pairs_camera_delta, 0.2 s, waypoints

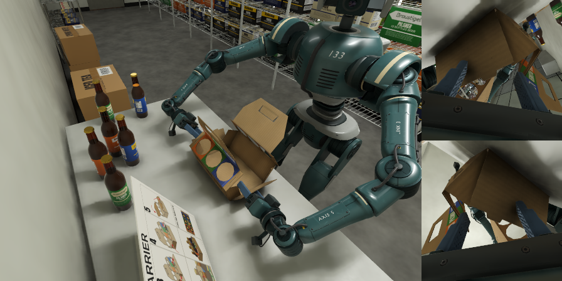R -40 -14 972, 68 63 -37, 39 12 91, 74. L 126 163 771, -33 -43 84, -71 -47 -52, 74. Base. Camera 1507, 1 -76 -65

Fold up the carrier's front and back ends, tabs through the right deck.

R: position x=-4 y=+0 z=-6 rotation rx=-1.2 ry=+2.6 rz=-0.4 grip=+10 | L: position x=-5 y=-2 z=-3 rotation rx=+2.2 ry=-1.4 rz=-1.0 grip=+10 | base forward=+0 left=+0 turn_left=+0.0
